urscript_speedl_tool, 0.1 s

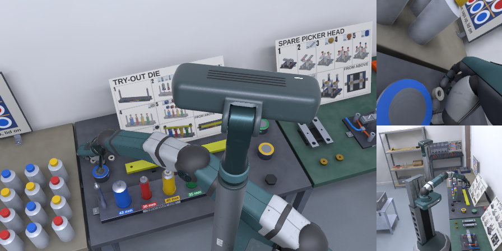R -368 1169 790, 6 98 16, -93 0 36, 17, tips 17 25 107, 17 69 107, 6 43 74. Base. Camera 1166, -1 77 63, 100 1 0

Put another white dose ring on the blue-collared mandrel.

speedl(in_tool([0.000, 0.000, 0.000, 0.00, 0.00, 0.00]), a=5)
rq_move(224)
set_thumb([0.002, -0.029, -0.010])
set_index([0.000, 0.000, 0.000])
set_middle([0.000, 0.000, 0.000])
set_base([0.000, 0.000, 0.00])
